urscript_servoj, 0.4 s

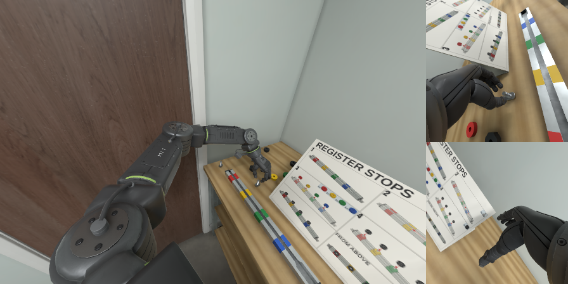R joints 154 75 -125 125 -90 78 -132, 436 -296 312, 0 0 -100, 100 0 0, 81, tips 13 -10 103, 18 89 104, 3 90 105, -11 90 102, -24 88 86. L joints 85 48 -100 72 127 -59 -71, 570 227 49, 0 0 -100, -14 99 0, 18, tips 13 -24 105, 20 -54 106, 5 -55 105, -8 -34 55, -18 -33 50. Torso joints 681. Base. Camera 115 63 549, 58 59 -57, 71 -70 0
servoj([2.6883, 1.3030, -2.1901, 2.1751, -1.5623, 1.3690, -2.3082]) # right
rq_move(0) # right
set_thumb([0.013, -0.010, 0.103]) # right
set_index([0.018, 0.089, 0.104]) # right
set_middle([0.003, 0.090, 0.105]) # right
set_ring([-0.011, 0.090, 0.102]) # right
set_little([-0.024, 0.088, 0.086]) # right
servoj([1.4885, 0.8296, -1.7505, 1.2638, 2.2138, -1.0272, -1.2403]) # left
rq_move(197) # left
set_thumb([0.013, -0.024, 0.105]) # left
set_index([0.020, -0.054, 0.106]) # left
set_middle([0.005, -0.055, 0.105]) # left
set_ring([-0.008, -0.034, 0.055]) # left
set_little([-0.018, -0.033, 0.050]) # left
set_torso([0.681])
set_base([0.000, 0.000, 0.0000])

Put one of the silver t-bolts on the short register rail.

servoj([1.4483, 0.8228, -1.7446, 1.2555, 2.2064, -1.0007, -1.2596]) # left
rq_move(249) # left
set_thumb([0.013, -0.032, 0.105]) # left
set_index([0.020, -0.044, 0.106]) # left
set_middle([0.005, -0.047, 0.105]) # left
set_ring([-0.009, -0.034, 0.056]) # left
set_little([-0.018, -0.033, 0.051]) # left
set_base([0.000, 0.000, 0.0001])
